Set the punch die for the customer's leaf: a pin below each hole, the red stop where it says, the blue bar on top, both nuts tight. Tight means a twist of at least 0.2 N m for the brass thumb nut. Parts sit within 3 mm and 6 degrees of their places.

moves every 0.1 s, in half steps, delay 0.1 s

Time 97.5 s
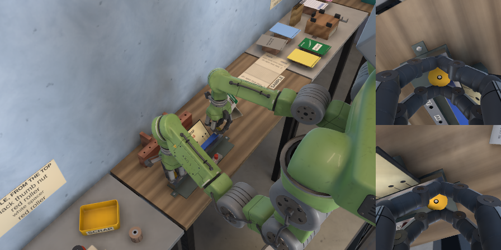C548 R521751474500600500585500553000t520495641i518508644m482509645r482497642e587682433 L478752421500600499452501588001t520508644i518491644m482495643r482507644e529711367

R501502498500444500500t498489502i500509501 L501500498500384500500t499507501i500491501m500489501r500510501
R500500500500444500500t499498500r500496501 L500502500500384500500t499501500i500497500m500498500r500502500
R501500498500446500500t499503499i500499500r500503500 L498500499500386500500i500501500m500502500
R503498499500446500500r500505500 L501498498500388500500
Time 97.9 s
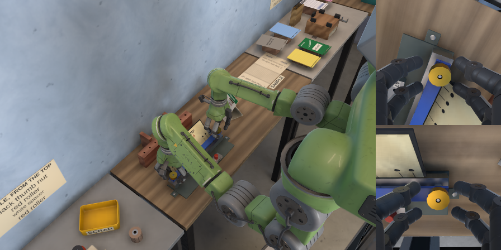C548 R521751473500600500558500582039t518472647i518527647m482525647r482470646e587683434 L478752421500600500403500523037t519527647i518473647m482472647r482527647e529708367

R503498499500446500500t500502500 L502498497500388500500
R503498499500448500500 L501498498500388500500r500499500
R503500499500448500500 L501498498500388500500e500488500
R501498498500446500500 L501498498500388500500
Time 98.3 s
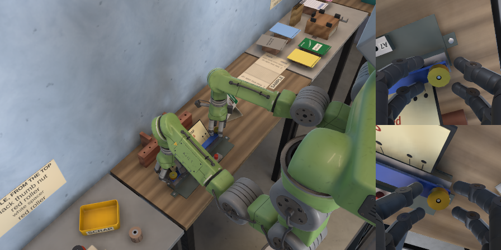C548 R521751473500600500521500598035t518475646i518526646m482525647r482474646e587684433 L478752421500600500418500443035t519526647i518475647m482474647r482526647e530704366

R501498498500446500500 L501498498500386500500
R500498500500448500500 L501498498502386501500
R503500499500446500500 L501498498502386501500
R503498499500446500500 L502498497500388500500
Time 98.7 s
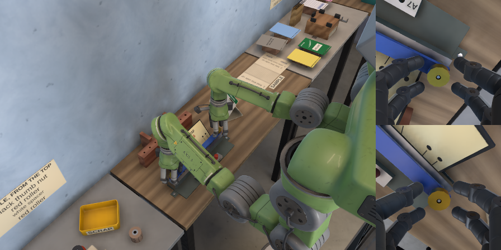C548 R521752473500600500481500598035t518475647i518526646m482525647r482474646e587686434 L478752421500600500489500401035t519526647i518475647m482474647r482525647e530700365

R503498499500448500500 L502498497500388500500
R500498500500448500500e497502501 L503500499500388500500e500488500
R501500498500446500500 L503500499500388500500
R501500498500446500500 L503498499500388500500
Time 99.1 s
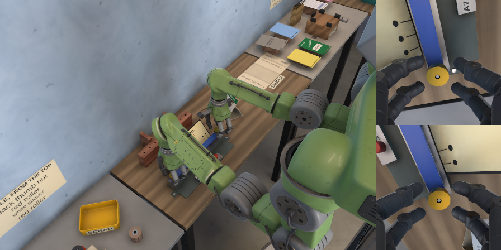C548 R521751474500600500444500583035t518475647i518526646m482525647r482474646e587687434 L478752421500600500567500426035t519526647i518475647m482474647r482525647e531696365

R503498502500446500500 L503498495500386500500
R507498508500446500500e498502503 L505498487502386501500e505494491
R508498514500448500500t500504500i500496500m500496500r500503500 L510498483502388501500t500496500i500504500m500504500r500496500e510502487
R506498517500448500500t500505500i500495500m500495500r500504500 L516498484500388500500t500495500i500505500m500505500r500495500
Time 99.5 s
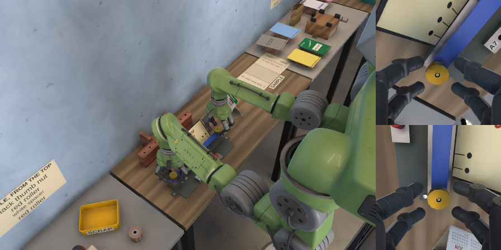C548 R521752474500600500415500553035t518475647i518526646m482525647r482474646e587688434 L478752420500600500600500502035t519526647i518475647m482474647r482525647e532693364

R503498515500454500500t500505500m500495500r500504500 L518498489500402500500t500495500i500505500m500505500r500495500
R501500510500472500500t500505500i500495500m500495500r500504500 L512500495500442500500t500495500i500506500m500505500r500495500
Rt500505500i500500501m500495500r500504500 Lt500495500i500501500m500505500r500495500
Rt500500499i500501500m500495500r500504500 Lt500501500m500505500r500495500
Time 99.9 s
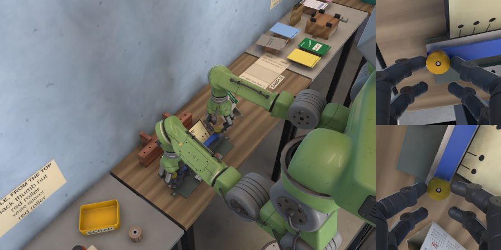C548 R522751478500600500403500524026t518480647i518522647m482520647r482479646e586689435 L481752418500600500577500563026t519520647i518479647m482480647r482520647e534692361

Rt500499500m500495500r500504501 Lt500501500m500505500r500495500
Ri500500499m500495499r500504500 Lm500505500r500495500
Rm500495500r500505500 Lm500505500r500495500
Rm500495500r500506500 Lm500505500r500495500
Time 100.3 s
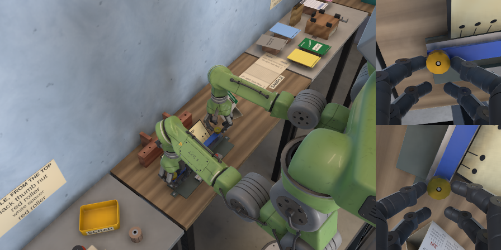C548 R522752478500600500403500524028t519479647i518523647m482514647r482483647e586689436 L481752418500600500577500564027t519521647i518478647m482485647r482514647e534692362

Rm500496500r500505500 Lm500505500r500495500
Rm500495500r500505500 Lm500505500r500495500
Rm500495500r500506500 Lm500505500r500495500
Rm500495500 Lt500497499i500504499m500503499r500497499
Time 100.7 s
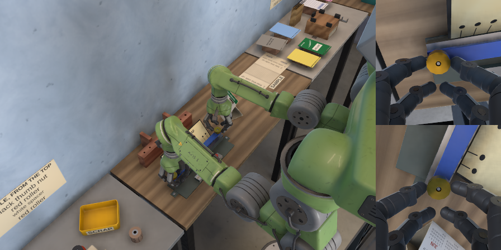C548 R522752478500600500403500524028t519479647i518523646m482509647r482489647e586689436 L481752418500600500577500564027t519521647i518478647m482491647r482509647e534692361

Rr500506500 Lt500482493i500525490m500522488r500478488
Rt500512496i500485495m500486493r500514493 Lt500469484i500542475m500537472r500463472
Rt500526488i500466484m500468479r500532479 Lt500464479i500549466m500543462r500457462
Rt500537479i500453470m500456462r500544462 Lt500465479
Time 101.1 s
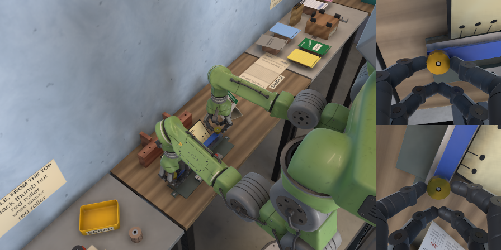C548 R522752478500600500403500524025t519480647i518522646m482506647r482493647e586689436 L481752418500600500577500564022t519518646i518481646m482495645r482505645e534692362

Rt500536478i500452468m500456460r500544461 Lt500465479m500542464r500458464
Rm500456461
R502496501r500543462
hold
hold
L501496498
L501494498
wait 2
R504496500500524500500e496496503 L499494497502520501500e497514501
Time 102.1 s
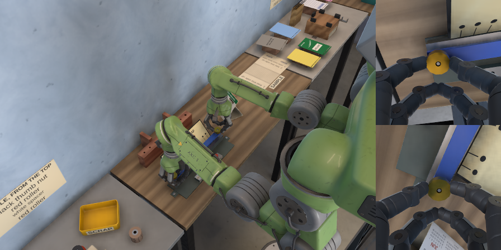C548 R522752477500600500403500524021t519483646i518520645m482504645r482495645e587689435 L481752418500600500577500564021t519518646i518481646m482495645r482504645e534691362

R508496498500546500500 L496496495502538501500
R508496498502554501500 L494494494500546500500
R510496499502556501500 L496494495500546500500
R509496496499558502500 L495496497500546500500
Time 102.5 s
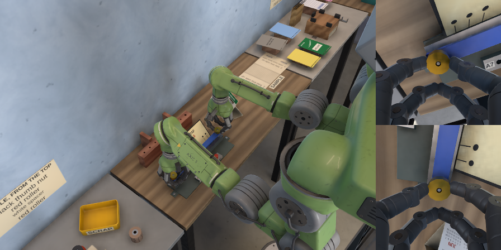C548 R523752477500600500415500552021t518483646i518520645m482504645r482495645e587689435 L480752417500600500591500541021t519518646i518481646m482495645r482504645e534694362

R507496495499556502500 L495496497502544501500
R505496496500542500500 L497494498502534501500
R505496496500528500500 L498494499500522500500
R504496497500522500500 L498496499500516500500
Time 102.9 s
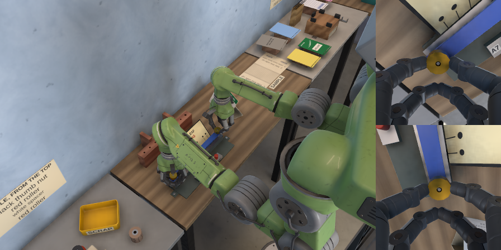C548 R524752476500600500436500577021t517483645i518520645m482504645r482495645e589687434 L479752417500600500599500513021t519518646i518481646m482495645r482504645e533695362

R504496497500522500500 L498494499502516501500
R504496497500522500500 L498494499502516501500
R504496497502520501500 L498496499502514501500
hold
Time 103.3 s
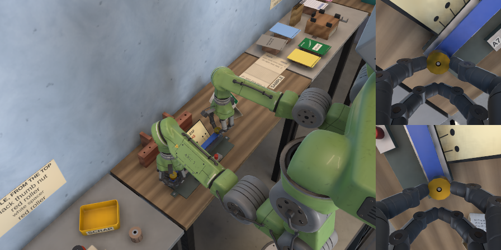C548 R524752476500600500448500585021t517483646i518520645m482504645r482495645e589686434 L478752416500600500600500502021t519518646i518481646m482495645r482504645e532696362

R503496499499506502500 L501494498500502500500
hold
hold
Rt503534480i499452468 L498494499502526501500
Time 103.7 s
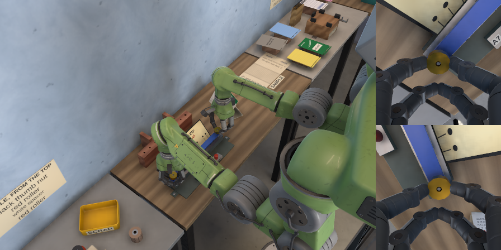C548 R524752476500600500450500587021t516483646i518520645m482504645r482495645e590686433 L478752416500600499600500500021t519518646i518481646m482495645r482504645e532696362

Ri499452468 L493496501502552501500
Ri498452468 L492496502500562500500
Rt502534480i498452468 L494494503500562500500
R501496498500504500500i498452467 L494494503502562501500i501549466
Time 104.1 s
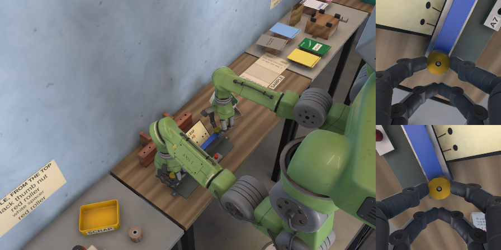C548 R525752476500600500450500587021t517483646i518520645m482504645r482495645e590686433 L476752417500600499593500464021t520518646i518481646m482495645r482504645e531697363

Ri498452467 L494496506502562501500i501549466
Ri498452467 L494494506500562500500i501549466
Ri498452468 L496494507501560498500t498465479i501548466
Ri498452467 L500496504501538498500i502549466
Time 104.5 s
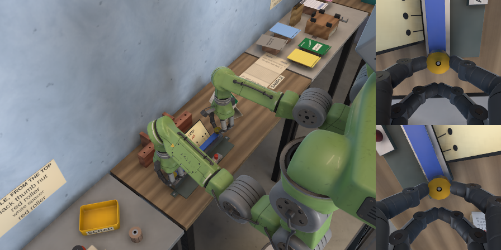C548 R524752476500600500450500587021t517483646i518520645m482504645r482495645e589686433 L475752418500600500569500427021t521518646i518481646m482495645r482504645e530698364

Ri498452467 L498496499500514500500i502548466
Ri498452467 Li502548467
Ri498452467 Li502547467
Rt501527487i498461479m500464474r500535474 Lt498472486i502538478m500534475r500466475
Rt501510496i499485495m500486493r500514493 L498494495t499490497i501515495m500513494r500487494
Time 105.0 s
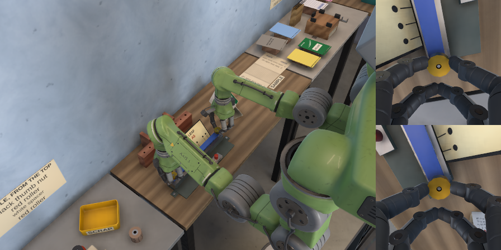C548 R525752476500600500450500587021t517483646i518520645m482504645r482495645e589686433 L475752419500600500560500420020t520518646i518482646m482495645r482504645e529699365

R501494498t500499500i500500501m500500501r500500501 Lt500501500i500500501m500500501r500500501
Rt500499500i500501500m500501500r500499500 Lt500501500i500499500m500499500r500501500
Rt500499499i500502499m500501499r500499499 L500496496t500501499i500499499m500499499r500501499
Rt500499499i500502499m500501499r500499499 L502498497500500500500t500501499i500498499m500499499r500501499
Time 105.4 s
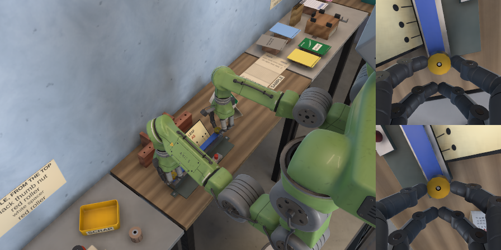C548 R524751476500600500451500587026t517480646i518522646m482506647r482493647e589686433 L474751419500600500560500420026t520521647i518480647m482493646r482507646e529698365

Rt501495500i500505500m500506500r500494500 Lt499504500i500495500m500493500r500507500
Rt501491500i500508500m500515500r500485500 Lt499508500i500492500m500485501r500515501
R503500499t501493501i500507501m500517501r500484501 Lt498506500i500494500m500484501r500516501
Rt501497500i500503500 Lt499502500i500498500r500512501
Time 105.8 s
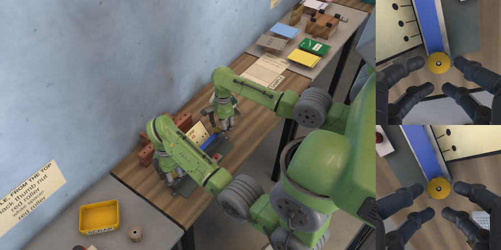C548 R524751475500600500451500587038t518473646i518528646m482515646r482484646e589686433 L474751418500600500560500420037t520527646i518474647m482484646r482516646e529698365

Rt501502500i500499500 Lt499498500i500502500
Ri500497500m500503500r500497500 Lt500497500m500497500r500503500
Ri500496501 L504500497
Rm500501500
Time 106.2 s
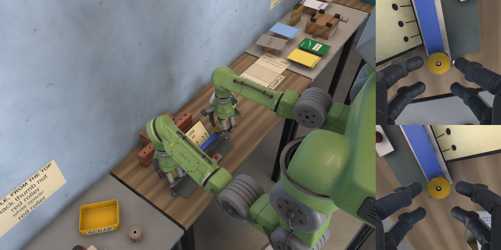C548 R524751476500600500452500587038t519474646i518528646m482524647r482475647e589686433 L474751418500600500560500420036t519526646i518474646m482475646r482524646e529698365

Ri500498500
hold
hold
R501488498 L501486498e497486501
R503476499 L501470498501500498500
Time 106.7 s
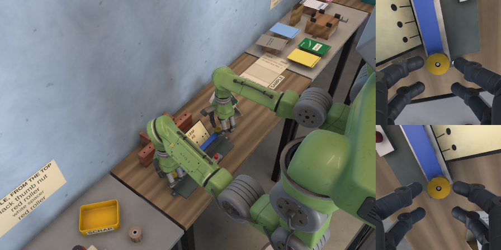C548 R524751476500600500452500587035t519474646i518525646m482525647r482475647e589686433 L475751418500600500560500420035t519525646i518475646m482475646r482525646e529698365

R505460503497500505500 L498454492507494495500
R508452507493500512500 L496448486513486489500
R511450513491500520500 L493452484516480484500
R514458517487500523500 L489462482517478482500
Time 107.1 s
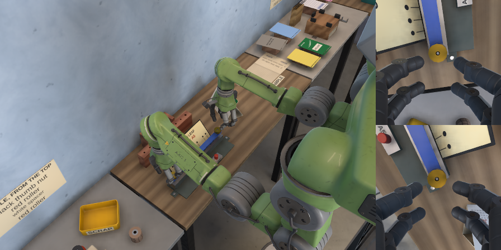C548 R525742477494600497451500587035t519474646i518525646m482525647r482475647e591685434 L474742417505600507565502424035t519525646i518475646m482475646r482525646e528693363

R514464519486500524500 L490468481519478483500
R513468519486500524500 L490470481519478483500e486490481
R512474516487500523500 L491474483517480482500e484500484
R511478513489500519500 L493478484516482484500e485502487
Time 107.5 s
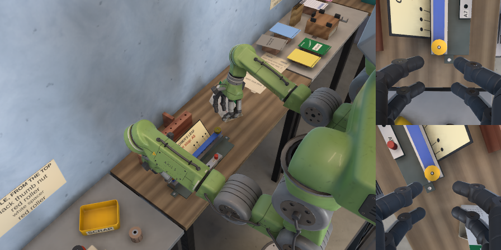C548 R527735481476596487452499587035t519474646i518525646m482525647r482475647e597688435 L472735414516596522577502437035t519525646i518475646m482475646r482525646e526689359

R509486509491500511500 L495484488511486488500e491504488
R506490506495500509500 L498490492507492492500e494504494
R503494502
hold
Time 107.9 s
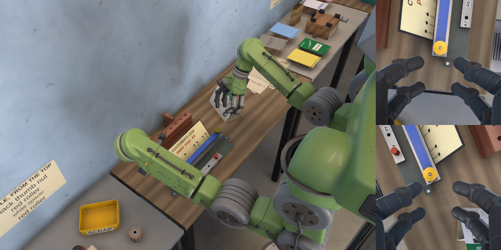C548 R528732482467593482452500587035t519474646i518525646m482525647r482475647e599688437 L470732412521593531583500444035t519525646i518475646m482475646r482525646e524690356

hold
hold
hold
hold
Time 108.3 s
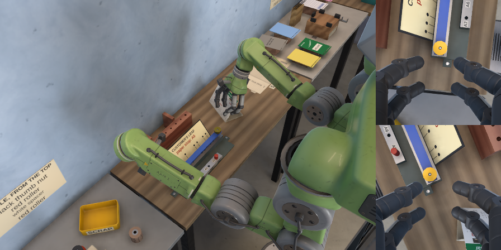C548 R528732483467593482451500587035t519474646i518525646m482525647r482475647e599688437 L471732412521593531582500443035t519525646i518475646m482475646r482525646e523690356

hold
hold
hold
hold
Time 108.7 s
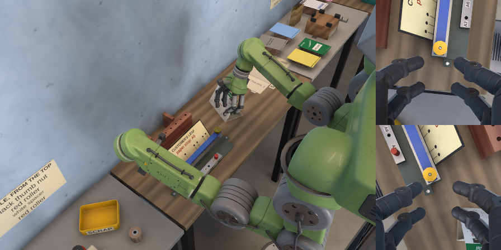C548 R528732482467593482451500587035t519474646i518525646m482525647r482475647e599688437 L471732412521593531582500443035t519525646i518475646m482475646r482525646e523690356

done
